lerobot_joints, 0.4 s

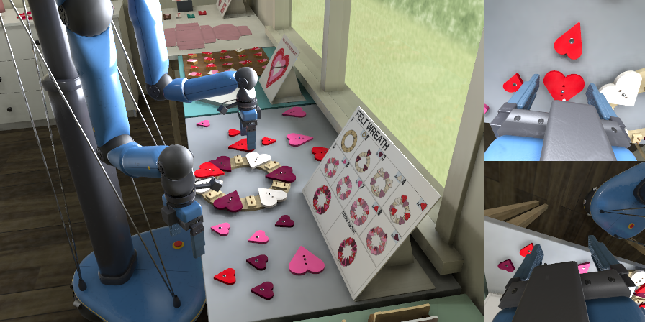R joints 43 -7 120 0 -114 92, 301 -419 67, 0 0 -100, -72 70 0, 90. L joints -11 -5 112 0 -107 30, 391 153 27, -1 0 -100, 32 -95 0, 94. Torso joints 648. Base. Camera 551 -1211 795, -11 84 -53, 99 11 -4
{"right_j1.pos": 42.6, "right_j2.pos": -6.6, "right_j3.pos": 120.2, "right_j4.pos": -0.1, "right_j5.pos": -113.7, "right_j6.pos": 91.7, "right_grip.pos": 96, "left_j1.pos": -11.2, "left_j2.pos": -5.3, "left_j3.pos": 111.6, "left_j4.pos": 0.3, "left_j5.pos": -106.6, "left_j6.pos": 29.9, "left_grip.pos": 100, "t1.pos": 647.6, "forward.pos": 0.0, "left.pos": 0.0, "turn_left.pos": 0.0}

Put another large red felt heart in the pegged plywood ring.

{"right_j1.pos": 42.6, "right_j2.pos": -6.6, "right_j3.pos": 120.2, "right_j4.pos": -0.1, "right_j5.pos": -113.7, "right_j6.pos": 91.7, "right_grip.pos": 96, "left_j1.pos": -11.5, "left_j2.pos": -5.7, "left_j3.pos": 109.1, "left_j4.pos": -0.2, "left_j5.pos": -103.6, "left_j6.pos": 30.0, "left_grip.pos": 87, "t1.pos": 647.6, "forward.pos": -0.1, "left.pos": -0.2, "turn_left.pos": 0.0}
